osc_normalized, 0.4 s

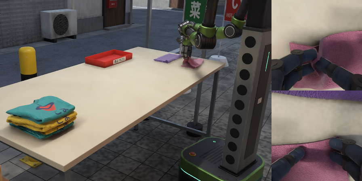R 496 -157 21, 0 0 -100, 42 -91 0, 37, tips 0 -28 146, 12 27 147, -12 26 147. L 425 -47 62, 0 0 -100, 23 -97 0, 0, tips 0 7 142, 12 -9 145, -12 -9 145. Base. Camera -895 1722 603, 67 -65 -35, -68 -73 4

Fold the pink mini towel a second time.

[-0.002, 0.000, -0.013, 0.000, 0.000, 0.000, 0.64, 0.000, 0.068, -0.019, 0.000, -0.043, -0.013, 0.000, -0.044, -0.014, 0.000, 0.000, 0.000, 0.000, 0.000, 0.000, 1.00, 0.000, 0.000, 0.000, 0.000, 0.000, 0.000, 0.000, 0.000, 0.000, 0.000, 0.000, 0.000]
